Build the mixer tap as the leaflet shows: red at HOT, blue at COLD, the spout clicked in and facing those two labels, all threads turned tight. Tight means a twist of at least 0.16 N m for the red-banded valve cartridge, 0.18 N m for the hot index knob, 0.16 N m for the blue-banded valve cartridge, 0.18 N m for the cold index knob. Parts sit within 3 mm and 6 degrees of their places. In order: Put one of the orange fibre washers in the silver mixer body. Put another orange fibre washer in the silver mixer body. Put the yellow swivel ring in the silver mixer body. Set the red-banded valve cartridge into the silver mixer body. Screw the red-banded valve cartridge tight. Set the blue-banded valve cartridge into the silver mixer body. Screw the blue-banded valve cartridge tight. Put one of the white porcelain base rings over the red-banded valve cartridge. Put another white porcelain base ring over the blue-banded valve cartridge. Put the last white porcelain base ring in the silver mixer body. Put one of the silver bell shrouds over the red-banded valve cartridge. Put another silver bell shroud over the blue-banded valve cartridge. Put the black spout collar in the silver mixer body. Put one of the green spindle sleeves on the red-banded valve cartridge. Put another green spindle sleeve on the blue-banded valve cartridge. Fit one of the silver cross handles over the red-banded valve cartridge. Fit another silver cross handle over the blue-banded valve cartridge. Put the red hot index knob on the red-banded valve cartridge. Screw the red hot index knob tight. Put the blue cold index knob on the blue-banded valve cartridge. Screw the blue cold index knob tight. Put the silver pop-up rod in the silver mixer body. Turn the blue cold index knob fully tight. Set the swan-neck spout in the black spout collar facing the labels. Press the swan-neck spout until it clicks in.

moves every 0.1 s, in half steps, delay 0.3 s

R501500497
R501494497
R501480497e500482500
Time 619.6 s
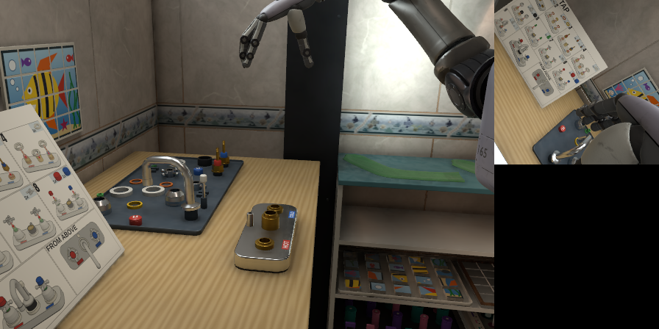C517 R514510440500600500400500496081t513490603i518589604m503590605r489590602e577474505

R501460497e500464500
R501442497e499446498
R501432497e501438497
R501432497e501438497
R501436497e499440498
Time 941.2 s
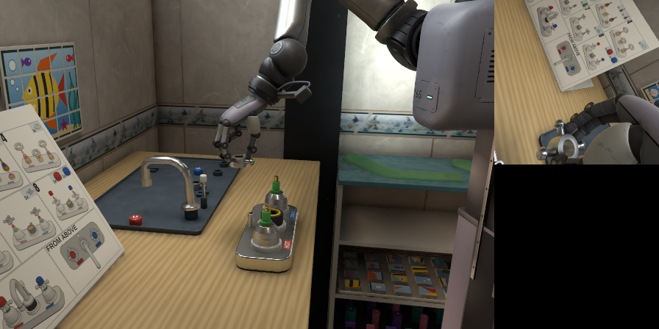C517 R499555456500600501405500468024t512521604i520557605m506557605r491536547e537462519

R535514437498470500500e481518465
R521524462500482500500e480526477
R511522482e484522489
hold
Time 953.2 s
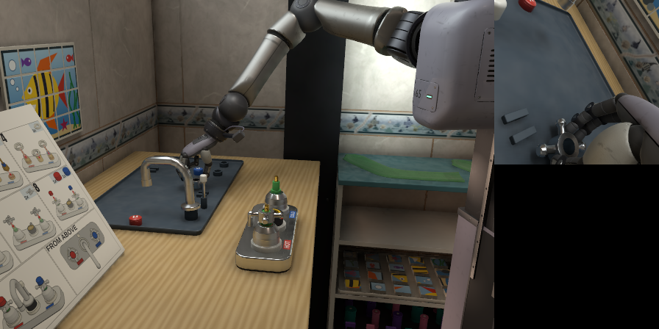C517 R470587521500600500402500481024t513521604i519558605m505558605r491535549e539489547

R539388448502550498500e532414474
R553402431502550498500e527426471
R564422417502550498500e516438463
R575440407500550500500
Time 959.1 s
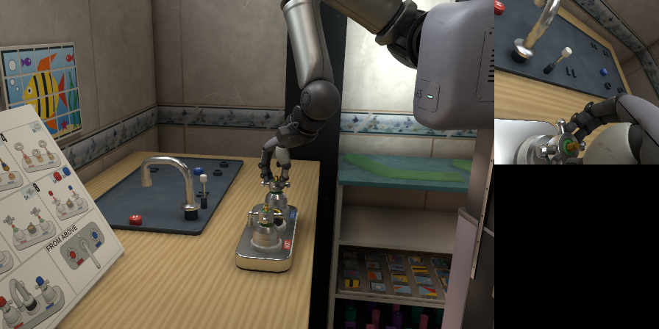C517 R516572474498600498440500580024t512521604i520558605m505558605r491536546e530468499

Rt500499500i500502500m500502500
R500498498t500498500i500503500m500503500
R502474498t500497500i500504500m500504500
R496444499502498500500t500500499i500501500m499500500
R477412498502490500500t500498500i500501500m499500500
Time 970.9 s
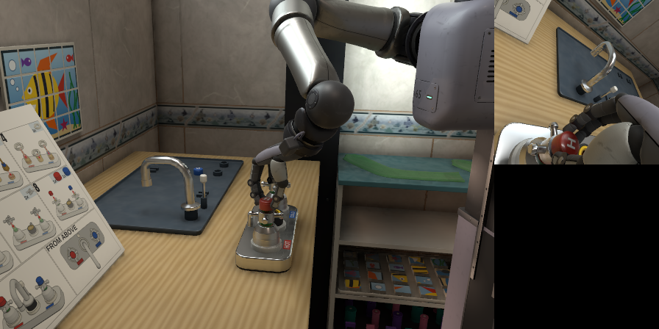C517 R511568434495600498438498579019t513524604i520555605m505555604r491536547e524491483

R496500501500648500500t500513496i499490497m500494498
R498500500500608500500t500505499i500497500m500498500
R498500500498556498500t501500500i500501500m500501500
R500500500495478497500t501498500i500503500m500502500
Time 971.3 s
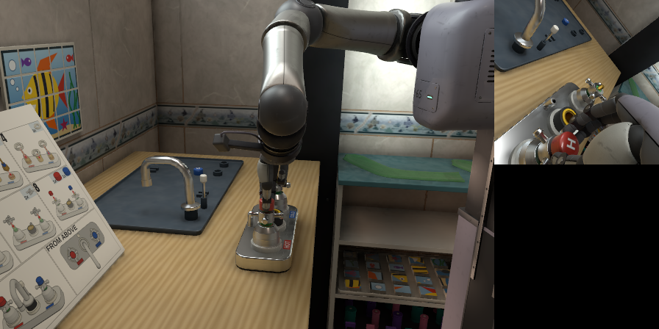C517 R510568435496600503518498598019t513523604i519554605m505554604r491536547e525496475

R502500500491414494500t501498500i499504500m500503500
R504498501493370493500t501497500i499505500m500504500
R504496501497352494500t500494500i500506500m500507500r500499504
R506496501500346498500m500505500
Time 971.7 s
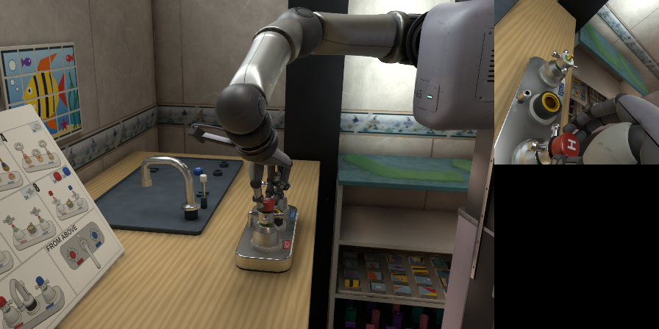C517 R510568435498600504557498582022t513521604i520556606m505556605r491536547e525500476

R506496501500344500500r500499504
R506498499500344500500r500499504
R508498499500344500500r500499504
R508498501502346500500
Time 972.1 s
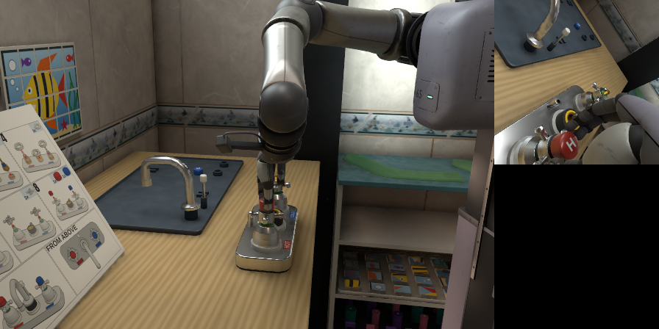C517 R510568435500600500487500599034t513517604i520562606m505563605r491535550e525493477

R508496501500346500500r500500502
R506496501500344500500
R504496501500344500500t500502500i500498500m500498500
R500496502500344502500t500505500i500497500
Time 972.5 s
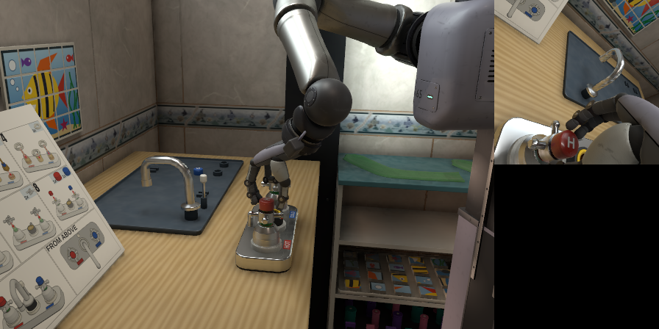C517 R511568435500600499417500556036t513515604i520563606m505563605r491534554e525484485

R496498501500352502500t500503500i500496500m500497500
R496500499500390502500t499504500i500494500m500496500
R495502497t499504500i500494500m500496500
Ri500494500m500496500
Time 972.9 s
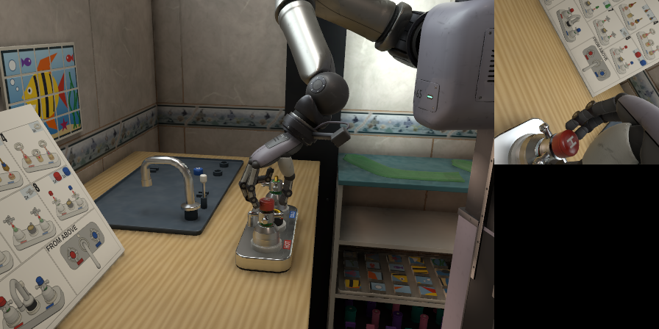C517 R511567435501600500403501475033t513517604i520562606m505562605r491534555e526477500

R499500496500500500500t500504500i500499499m500496500
R502498500500546498500t500499500m500496500
R504498499500594498500t501506499i500496499m500499500e489518453
R506498499500632500500t501511498i499492499m500498499r500500497
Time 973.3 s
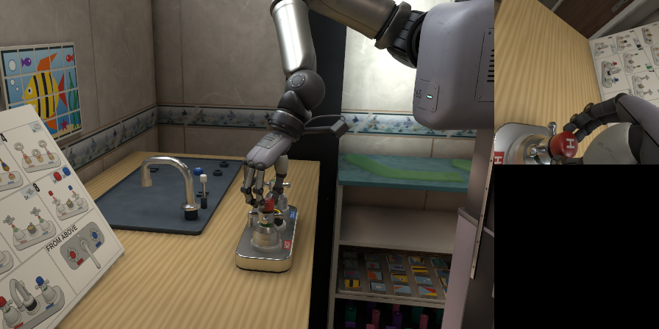C517 R510568435500600500426500433023t512521604i520556606m505557605r491534555e527474507

R508498499500648502500t501512497m500497498
R510498500500654502500t502513496i499492498m500495498
R510498500500654502500t503514496i498491497m500494498r500500498
R508498499500656500500t503515495i498489496m500493497r500500498
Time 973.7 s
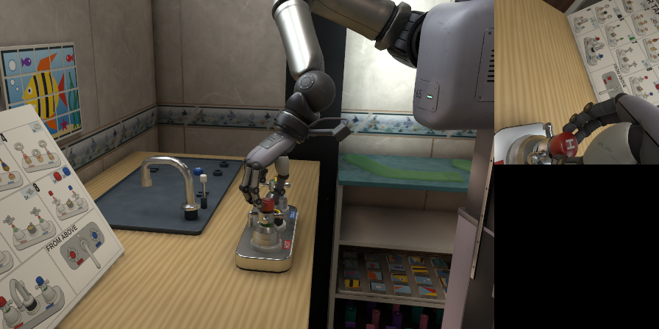C517 R510567435501600500406501465020t512523604i520555605m505555605r491534555e526476502

R508498499502656500500t503516495i498488496m500492497r500500498
R506498499502656500500r500500498
R504498499502654500500r500501498
R502498500500654500500m500493497r500501498
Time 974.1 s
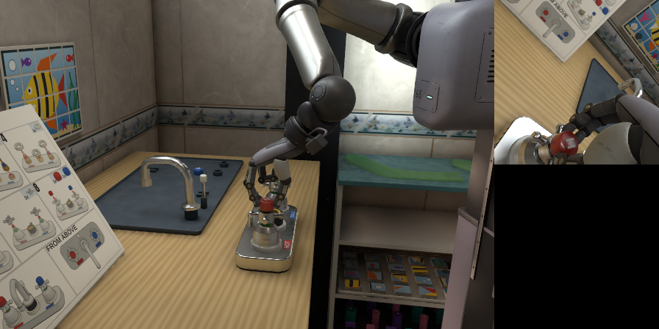C517 R511568435500600499411500546019t512524604i520555606m505555605r491534551e525482487

R500498500500656500500
R500498500500656500500r500501498
R498498500500648500500t502513496i498491497m500495498
R498498500500608500500t501505499i499497500m500498500r500500501
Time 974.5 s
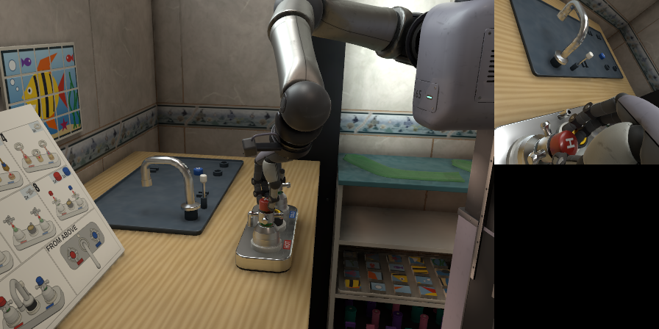C517 R511568435500600500476500597018t513524604i521555605m505554604r491535549e526491477

R498498500500556500500t500499500i500501500m500501500
R500500500500478500500t501498500i500503500m500502500
R500500500500414500500t501497500i500504500m500503500
R502500500500370500500t501497500i500505500m500504500
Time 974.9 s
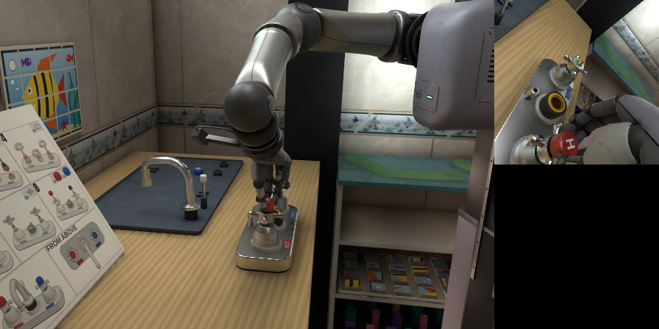C517 R510568434500600500552500585019t512523604i521555605m506555605r491536547e525498477

R504498501500352500500t500494500i500506500m500507500r500499503
R506498501500346500500m500505500r500499504
R506498501500344500500i499503500r500499504
R506498501500344502500i499501500r500499504
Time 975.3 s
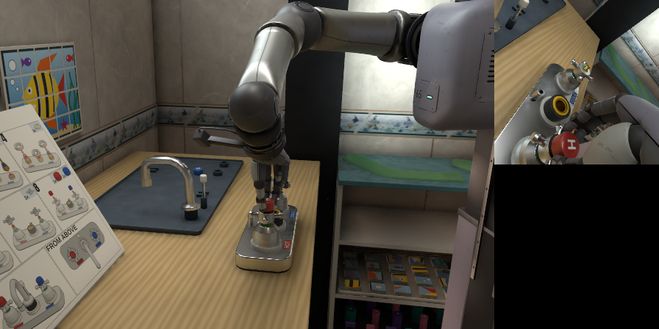C517 R510568435500600500528500596026t512520604i521559606m506558605r491535549e525497476

R508496501502344502500
R508496499502344500500e498448567
R508498499502344500500
R506496501500346500500
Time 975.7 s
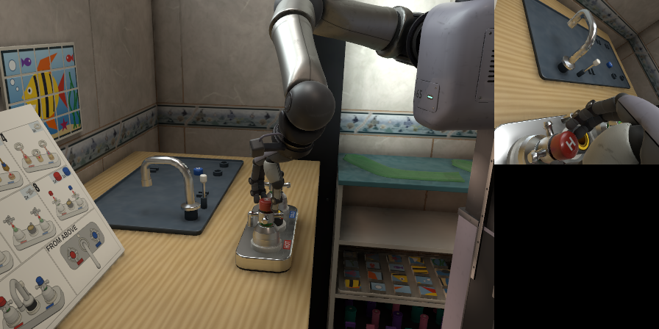C517 R511568435500600499447501585036t512515604i520564605m506563605r491534554e525488480

R505494503500346500500t500501500i500499500
R500496502500346500500t501506500i500497500m500498500
R496502499500352500500t500502500
R493504497500390500500t501507499i500496499m500497499
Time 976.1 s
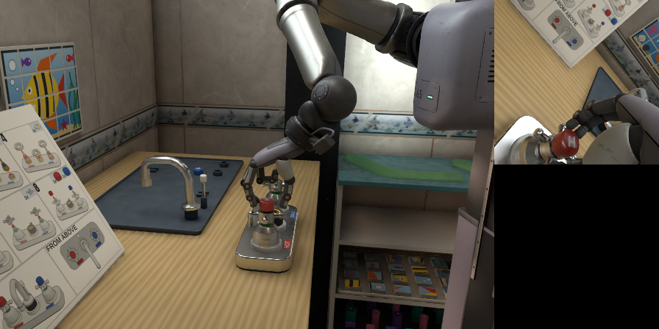C517 R511568435500600500401500517036t512515604i520564605m506563605r491534555e525480491

Rt500499500i500499500m500499500
R497498496498474500500i500501500
hold
hold
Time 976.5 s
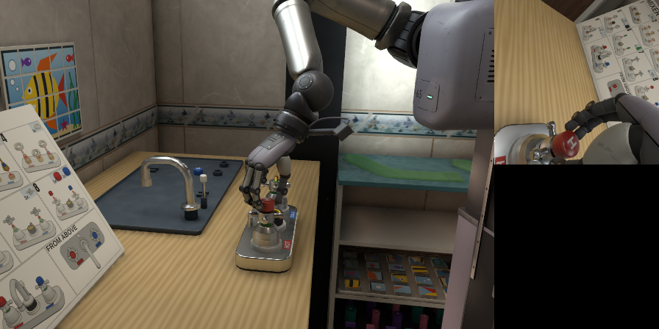C517 R511568435500600500419501442029t513519604i520560605m506561605r491534555e526475506

R502500500500500500500
hold
Rt500505500i500495500m500496500
hold
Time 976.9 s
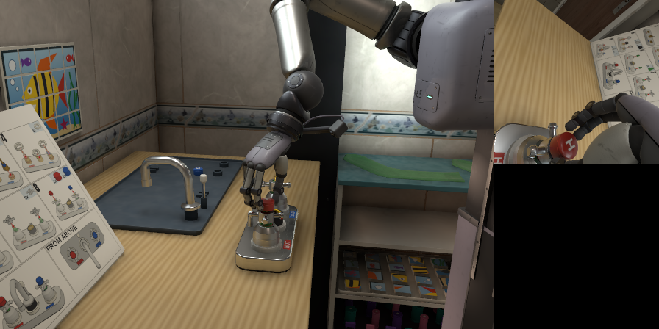C517 R510568435500600500426500433031t513518604i520561605m506561605r491534555e527474508

Ri500495500m500496500
Rt500499500i500495500m500496500
R502498500500526500500t500501500i500499500m500501500e495510495
R502498502500570500500t501508498i499497499m500498499r500500499
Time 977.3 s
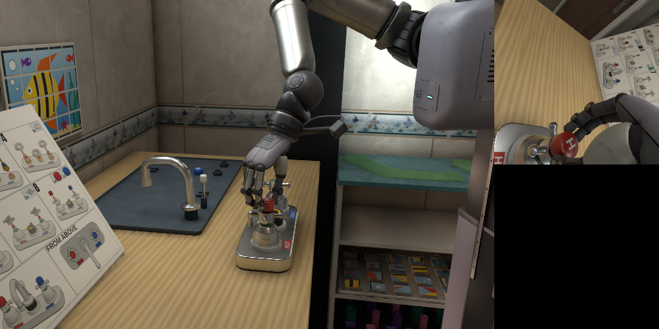C517 R510568435500600500426500433024t513521604i520557605m506558605r491534555e527475508

R506498501500614500500t501517496i499494498m499494498r500500497
R508496501500642500500t502516496i499492498m499493498
R510496500502652502500t501511497i499493498m500495499
R510496498502654502500t502513496i499491497m500494498r500500498
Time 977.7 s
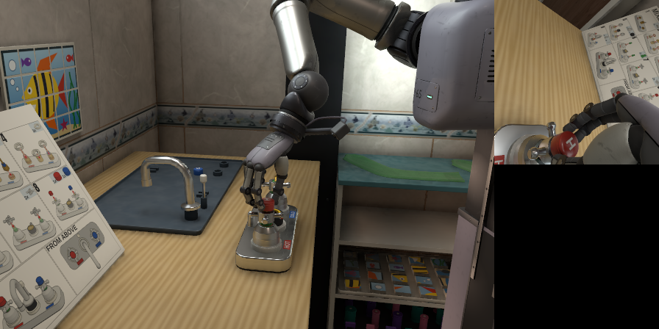C517 R510568435501600500415500448021t512523604i520556605m506556605r491534555e526476507

R510496498502654502500t502514495i498489497m500492497r500500498e499546407
R508496499502656502500t502516495m500491497r500500498e499558419
R506496499500656500500t502517495i498488497r500501498
R504496499500656500500r500501498
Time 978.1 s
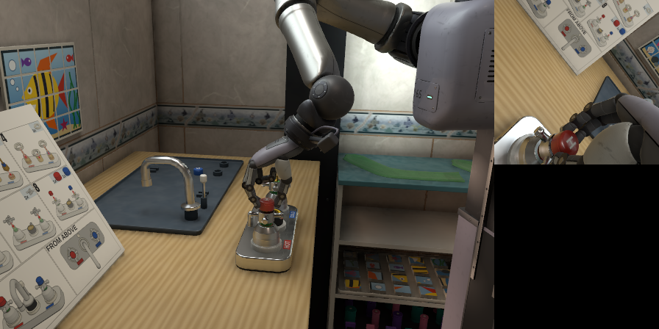C517 R511568435500600500404501526019t512525604i521556605m505556605r491534552e525479492

R502498500500656500500i498488496r500501498
R500498500500656500500
R498498500500656500500
R498498500500656500500t502518494r500501499
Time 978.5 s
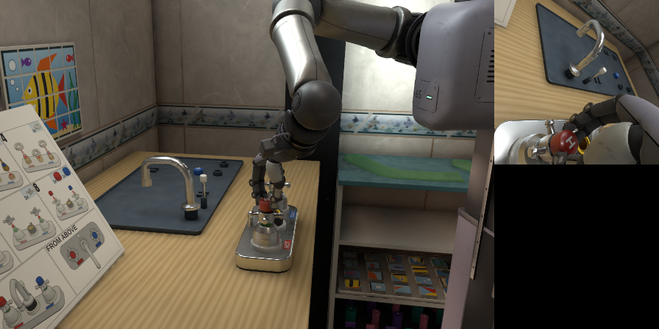C517 R511568434500600499456500590018t513525604i521556606m506555605r491535549e525489481

R498498502500630500500t501509498i499495499m500496499
R498498502500586500500t501500500i500501500m500500501r500500501
R498498502500516500500t500499500i500502500m500502500r500499501
R500500500500444500500t501498500i500503500m500503500
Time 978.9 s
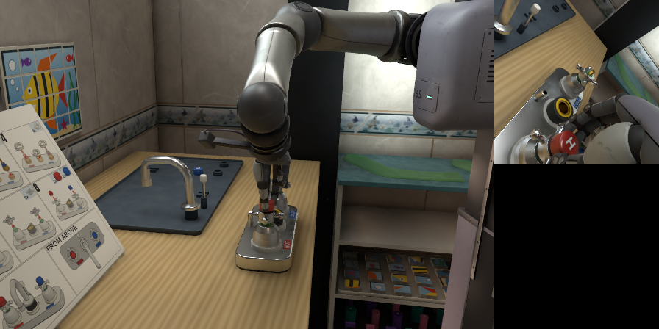C517 R510568434500600500538501592018t512524604i520555605m506555605r491535548e525497477

R502500500500388500500t501497500i500504500m500504499
R504500499500358500500t501493500i500507500m500507500r500500502
R504498499500348502500r500499504
R506496501500346502500r500499505
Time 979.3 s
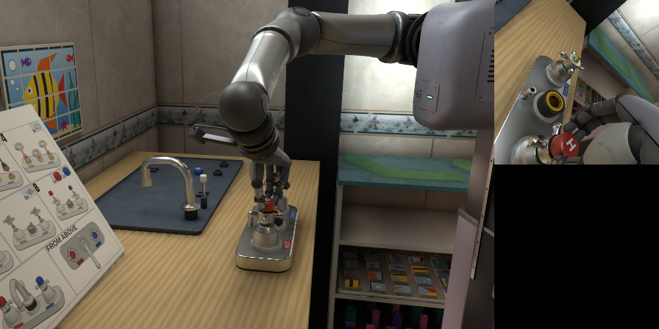C517 R510568435500600499546501589024t512521605i520558605m506558605r491535549e524500478

R506496501502344502500r500499504
R508498501502344500500r500500503
R508498499502344500500
R508498501502344500500
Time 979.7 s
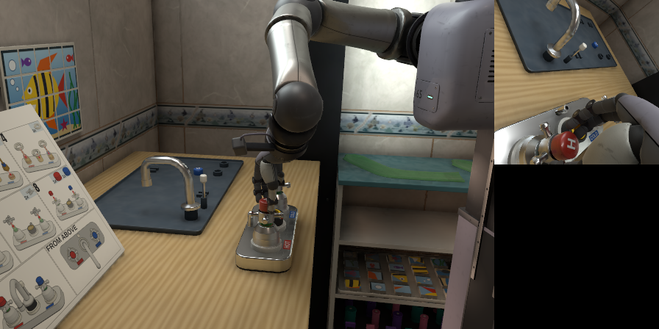C517 R510568435500600499467501594036t513515605i520564605m506564605r491534553e525492478

R508498501500344500500
R507498503500346500500
R505498503500346500500t500503500i499499500m500499500
R498498502500344500500t501510498i499496499m500496499r500500499e510474610
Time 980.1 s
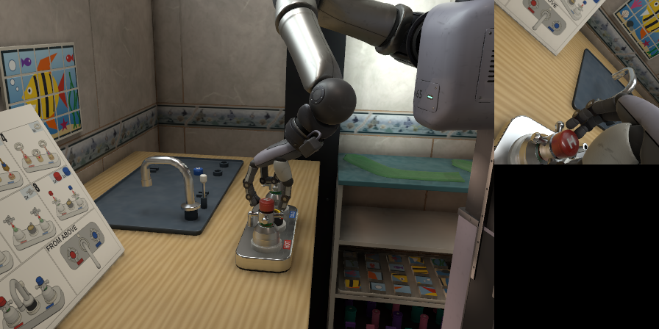C517 R511568435500600500407500537037t513515605i520564605m506564605r491534555e525483486

R496498501500368500500t500506500i500492500m500492500r501500500
R494500499500414500500t500504500i500490500m500495500
R495500497t499502500i500496500m500498500r500500501
R497500494500486500500t500503500i500502500m500502500
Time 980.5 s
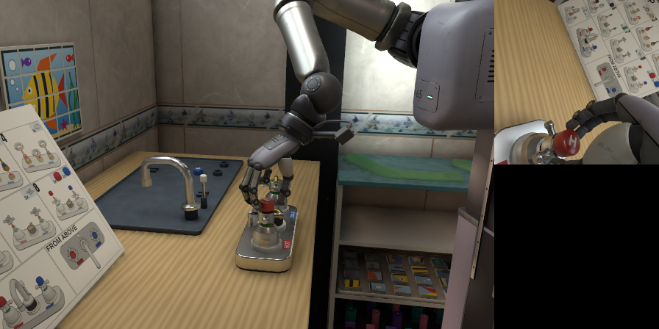C517 R511568435501600500411501455029t513520604i520561605m506561605r491534555e526477502

R501500496500522500500t500503500
R502498500500570500500i500497499m500498499
R504498501500614500500t501510497i499491498m500493498r500500498e487522439
R506498499500642500500t502517494i499488497m499490497
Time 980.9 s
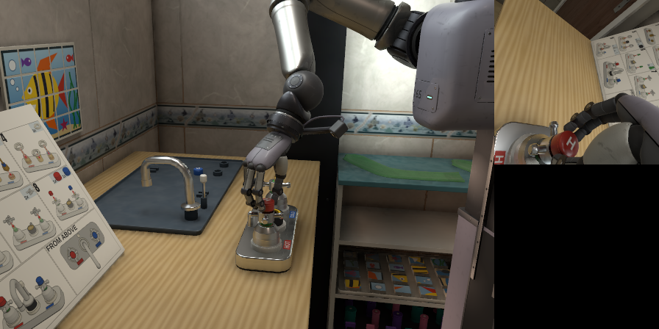C517 R510568435500600500426500433024t513522604i520559605m506559605r492534556e527475508

R510498498500652502500t503518494m499492498r500500497
R510496498500656502500t503518494i498490498
R509496496502656502500m500493498r500500498
R508496497502656502500i498489497r500500498
